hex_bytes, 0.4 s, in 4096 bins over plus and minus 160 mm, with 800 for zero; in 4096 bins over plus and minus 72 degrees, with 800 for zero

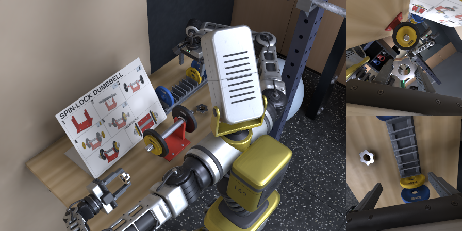R 84 1086 1258, 0 100 -1, -74 0 68, 108. L -172 1104 694, 67 0 74, -41 -83 38, 51. Base. Camera 1228, 0 75 67, 100 0 0

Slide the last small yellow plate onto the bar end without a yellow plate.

5FF8B3B22800800800059800800800800800800A12800800800
